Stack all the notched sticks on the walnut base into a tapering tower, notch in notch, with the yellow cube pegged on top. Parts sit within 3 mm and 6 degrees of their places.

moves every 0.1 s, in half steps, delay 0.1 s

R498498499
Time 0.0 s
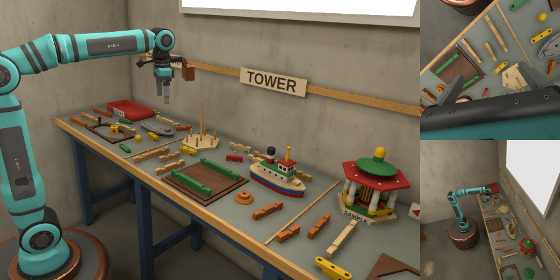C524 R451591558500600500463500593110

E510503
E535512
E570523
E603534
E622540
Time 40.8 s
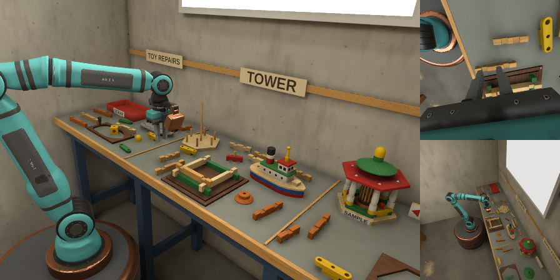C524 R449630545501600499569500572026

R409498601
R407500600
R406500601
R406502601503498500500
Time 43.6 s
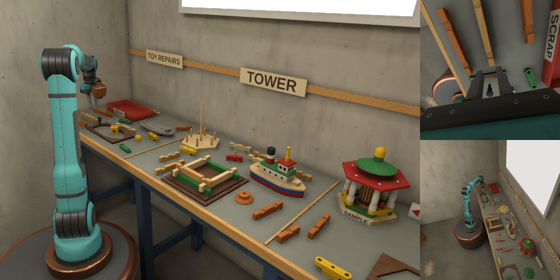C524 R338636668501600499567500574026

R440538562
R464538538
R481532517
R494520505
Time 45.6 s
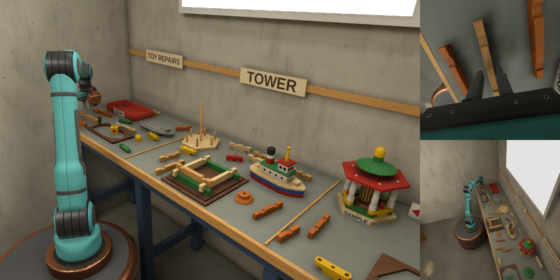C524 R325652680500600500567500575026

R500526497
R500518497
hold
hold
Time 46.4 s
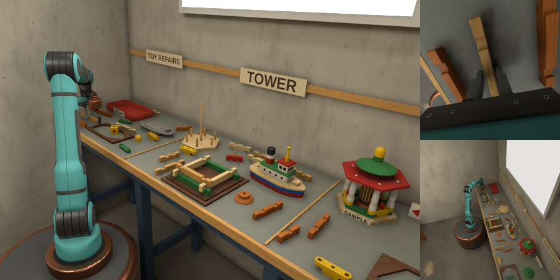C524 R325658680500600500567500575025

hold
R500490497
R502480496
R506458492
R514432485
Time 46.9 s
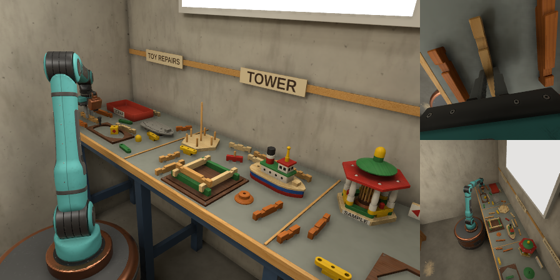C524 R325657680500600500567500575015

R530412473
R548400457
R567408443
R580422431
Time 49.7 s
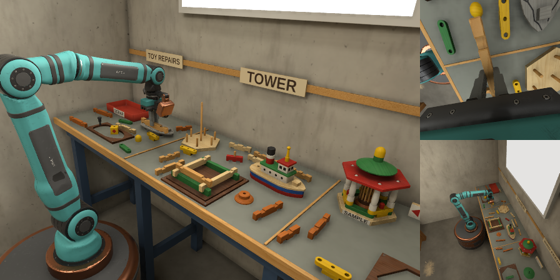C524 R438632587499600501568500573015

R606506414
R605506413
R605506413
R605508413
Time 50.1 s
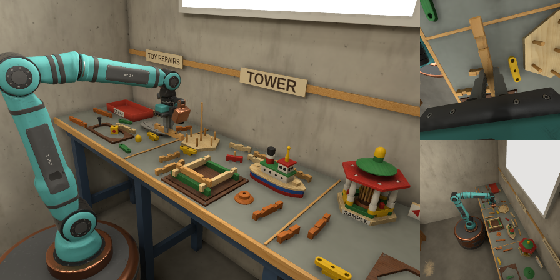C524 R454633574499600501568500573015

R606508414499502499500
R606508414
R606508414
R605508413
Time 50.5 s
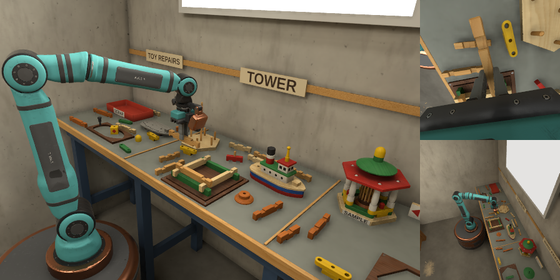C524 R472634559499600501569500573015

R605510413
R605512413
R601512417
R592512426
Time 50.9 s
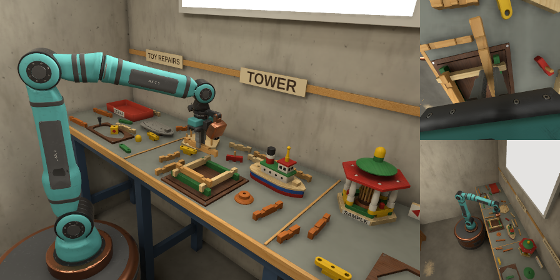C524 R491636543499600501569500572015

R573512441
R552512459
R530510477
R513504490
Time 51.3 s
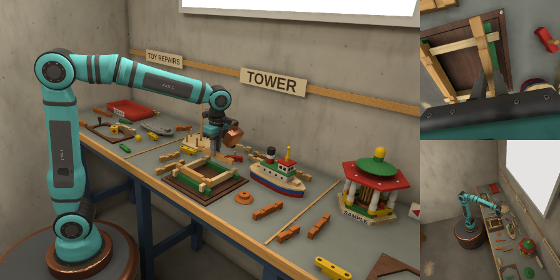C524 R507639530499600500569500572015

R503500497
hold
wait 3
R497498503
hold
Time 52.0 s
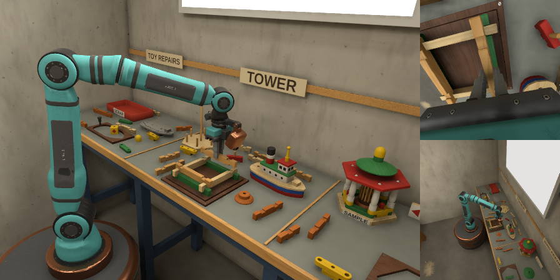C524 R509640529500600500569500572015

hold
hold
R496508498500502500500
R493518496
R493528496
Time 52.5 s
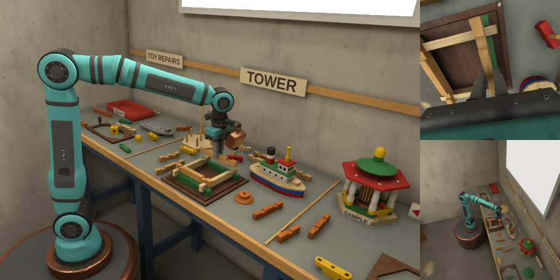C524 R509640529500600500569500572015

R494528497
R499524499
R499518499
R500512500
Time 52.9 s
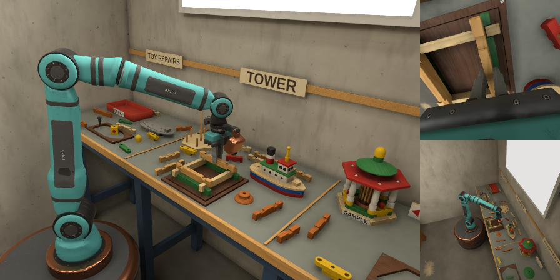C524 R508646528500600500570500572015

R499508501500500500511
hold
hold
hold
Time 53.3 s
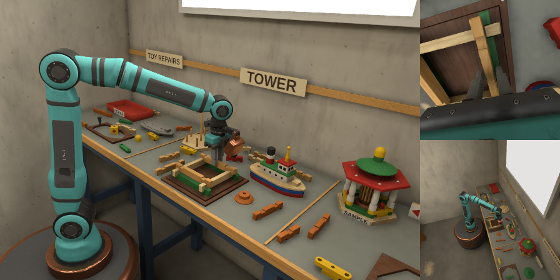C524 R508648528500600500570500572025

R497496500
R497486500
R494472503
R489450511
R476434524
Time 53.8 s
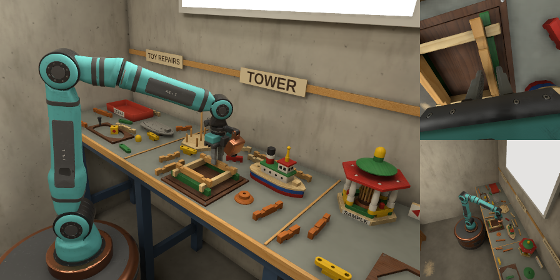C524 R508646529499600500570500572026

R454430545
R434436567500498500500
R418452582
R411464592500498500500
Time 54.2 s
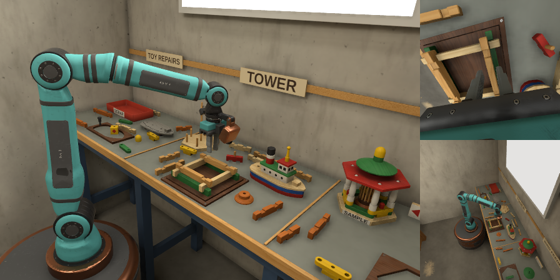C524 R503636534500600500570500572026

R407478594500498500500
R404484597
R404488597
R405490598503498500500
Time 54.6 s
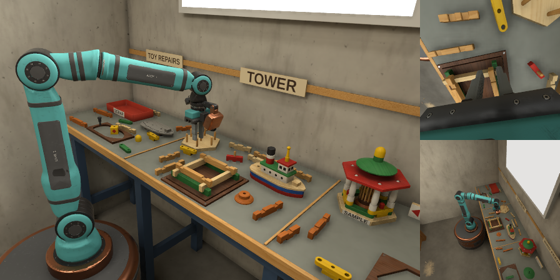C524 R486630552500600499569501573026

R406494596
R406496596503496500500
R404498597
R405496598
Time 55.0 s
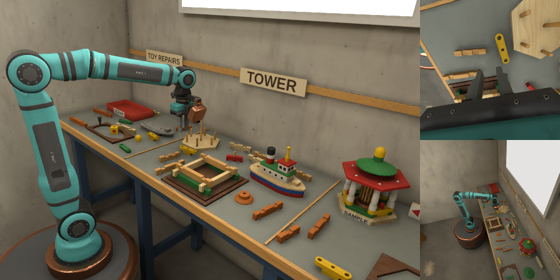C524 R471629567500600500568500573026

R405498597501498501500
R405498597
R404500597501498501500
R405500598501498501500
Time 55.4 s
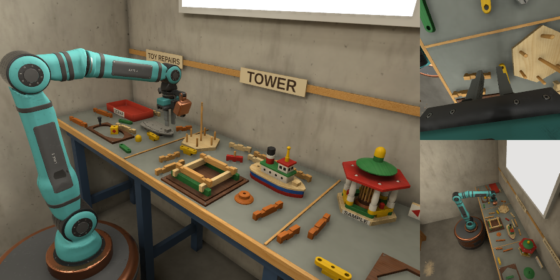C524 R455629584500600500567500574026

R407502597
R406502596501498501500
R405500597
R404500597501498502500
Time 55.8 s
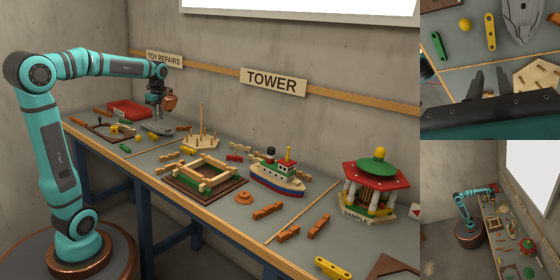C524 R438629601500600500566500575026

R405502598501498502500
R407502597501496502500
R405502598
R406504596
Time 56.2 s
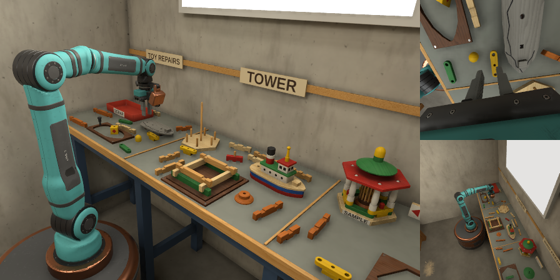C524 R420629621500600500565500576026

R405502598
R406504597501498502500
R405502598
R406504597
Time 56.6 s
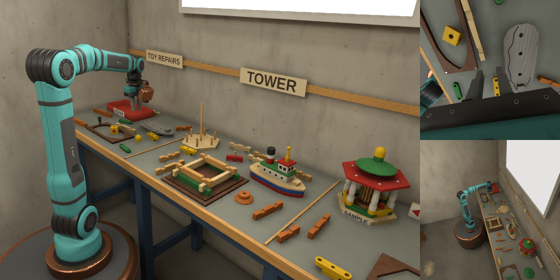C524 R403630638500600499564500577026

R406504596501498502500
R407504598
R407504597503496500500
R406506597
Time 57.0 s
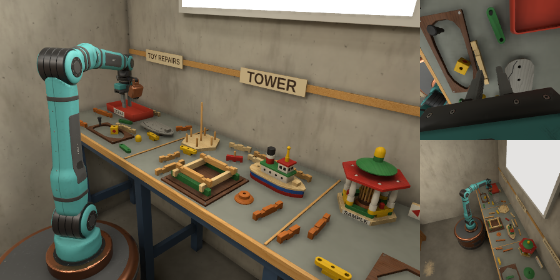C524 R387631655500600499563500578026

R406506596
R405508596500498500500
R406508597
R405510596
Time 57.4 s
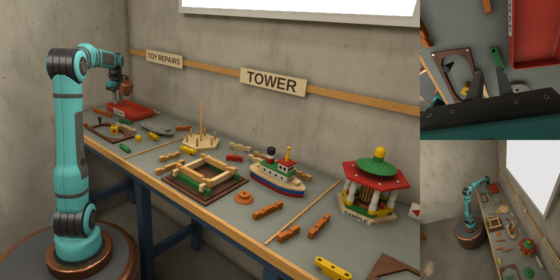C524 R370632673500600500562500579026

R406510594501498502500
R407514593
R410520593
R413526590501498502500
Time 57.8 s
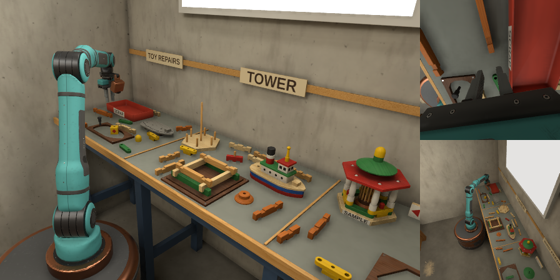C524 R353634690500600499561500579026

R423534577
R439540559
R463538533
R482532516
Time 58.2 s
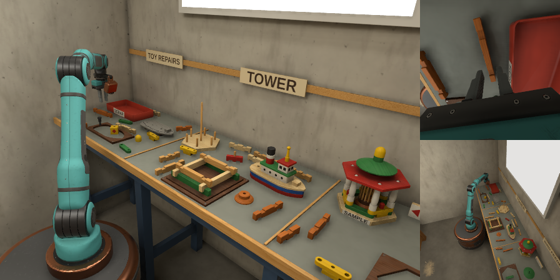C524 R339641705500600499560500580026

R494518502
hold
R499498498
hold
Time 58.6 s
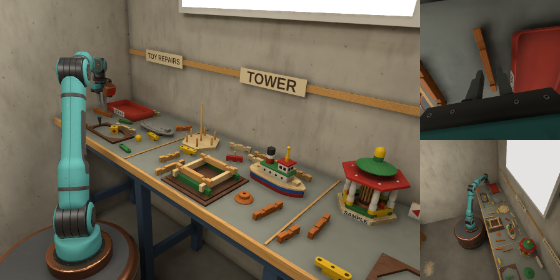C524 R337645707500600500560500580026

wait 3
R499496496
hold
R499496496
hold
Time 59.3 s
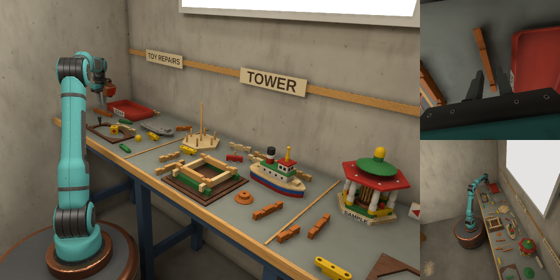C524 R337645707500600500560500580026

hold
R497512490
R495528484500498500500
R495542484
R496546491
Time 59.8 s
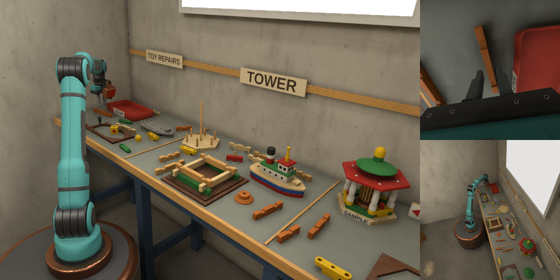C524 R337648705500600500560500580026

R498542497
R499536498
R499524498
R500518497
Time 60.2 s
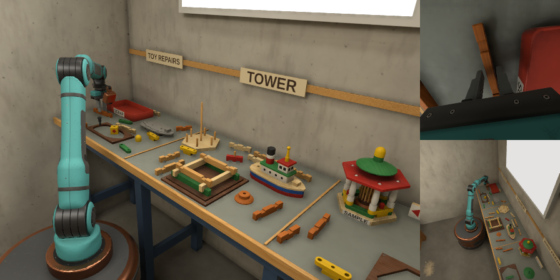C524 R337655705500600500560500580026

hold
hold
hold
R498496497502500499474
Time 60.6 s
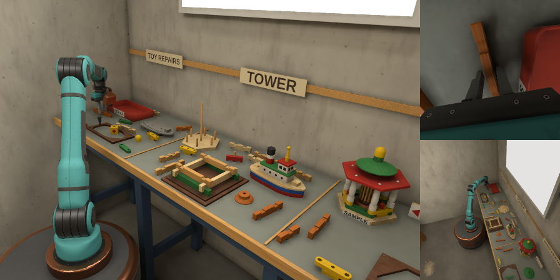C524 R337658705500600500560500580026

hold
hold
hold
R499492498
R500480497
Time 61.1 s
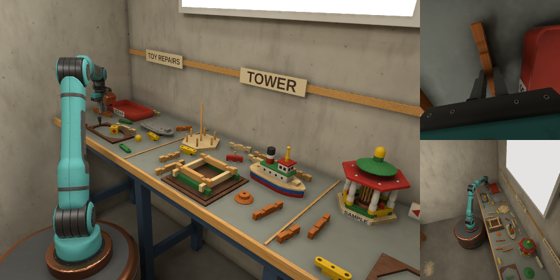C524 R337658705500600500560500580015

R504460492
R511434484
R525418469
R540412450
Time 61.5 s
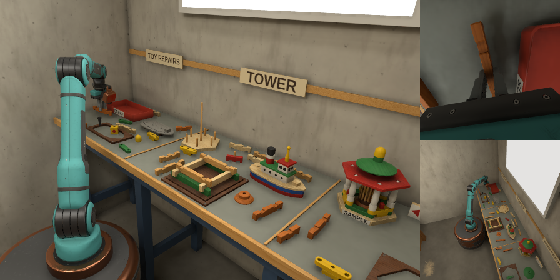C524 R337653704500600500560500580015

R558420430
R570434413
R577452406
R581464400
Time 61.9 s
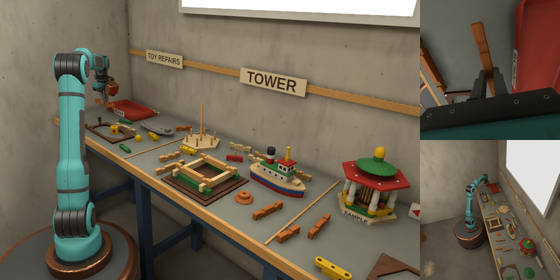C524 R345640695500600501560500580015

R582474399
R584480398
R584484398
R584488398
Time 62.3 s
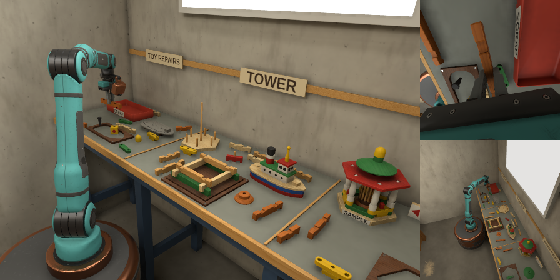C524 R359634678500600501560500580015

R583490397499498498500
R583490396499494498500
R583492397499492498500
R584492398499488498500
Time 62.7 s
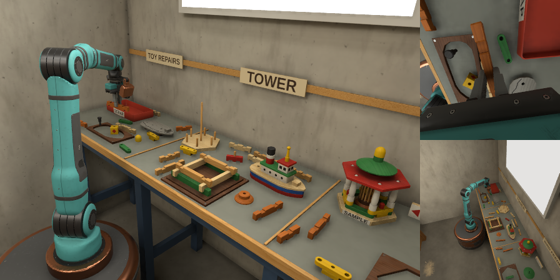C524 R376632658500600501558500581015

R584494397499486498500
R583494398500484500500
R585496398500482500500
R583496398499478498500
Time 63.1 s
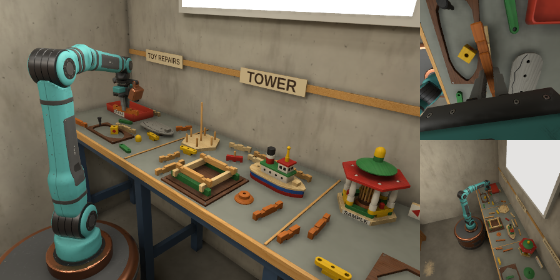C524 R391632640500600500552500586015

R585496399499476498500
R584496397499476498500
R584498398499474498500
R585498398499472498500
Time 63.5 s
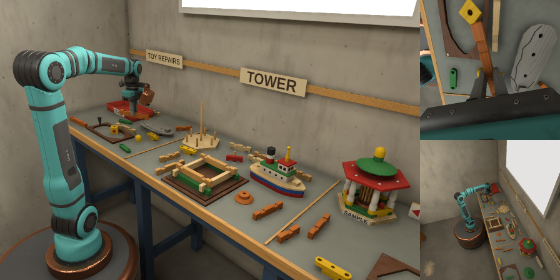C524 R404632624500600500541500591015

R585498398499472498500
R586498397499470498500
R585498397499470498500
R584498397498468499500
